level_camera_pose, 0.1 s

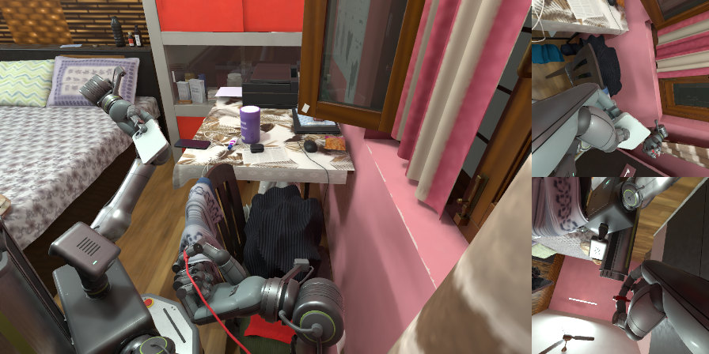R -145 378 349, -72 -56 42, -65 75 -12, 0, tips 21 47 127, 23 70 129, 7 53 75, -12 51 67, -26 49 61. L -322 334 734, 48 0 -88, -63 -69 -35, 4, tips 19 -42 148, 24 -66 150, 5 -62 149, -15 -59 144, -32 -61 130. Camera 1400, 0 55 84, 100 0 0
R464595337428444542435575488000t500500500i500500500m500500500r500500500l500500500 L419583434548500412437431465004t500500500i500500500m500500500r500500500l500500500

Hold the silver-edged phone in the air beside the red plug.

R464594337429444542435575488000t503517490i502481488l501500501 L428583418542499409432434469000t498466485i499522490m501511494r500502499l499499500
